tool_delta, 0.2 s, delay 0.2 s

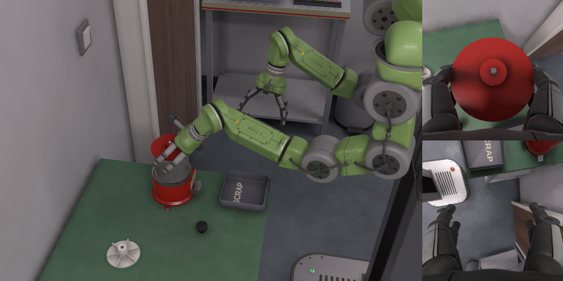R 159 1019 1336, -20 97 -11, -93 -16 33, 126, tips 18 -74 147, 18 74 147, -18 74 147, -18 -74 147. L -132 1049 1173, -55 79 27, 44 0 90, 116, tips 18 70 147, 18 -62 147, -18 -60 148, -18 58 148. Base. Camera 1212, -1 65 76, 100 1 0

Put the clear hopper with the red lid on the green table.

R500500500 L545500443501500499486t500492502i500511502m500512501r500485501 B500500500
